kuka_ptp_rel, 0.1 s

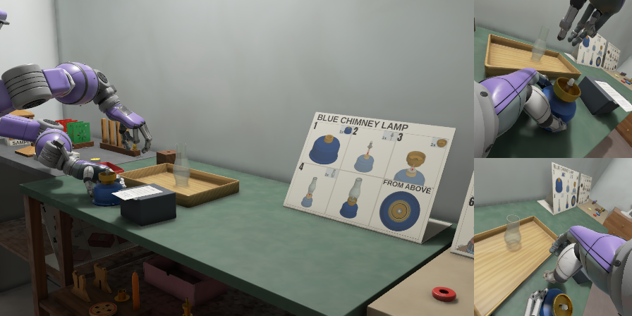R joints 153 24 -108 90 -103 82 -73, 637 -78 158, 11 14 -98, 79 -61 0, 44, tips 15 19 124, 23 77 126, 6 78 125, -10 40 65. L joints 106 29 -91 119 8 -64 147, 543 -96 32, 27 -79 -54, -94 -33 1, 79, tips 15 -1 125, 24 -95 126, 6 -96 125, -10 -43 56. Torso joints 273. Base. Camera 484 -1656 482, 28 93 -22, 96 -29 0

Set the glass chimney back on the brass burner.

R: PTP_REL {A1 -1.64, A2 -0.84, A3 1.18, A4 -4.68, A5 -0.67, A6 -3.95, A7 -2.79}
R: GRIP(50.4)
L: GRIP(64.6)
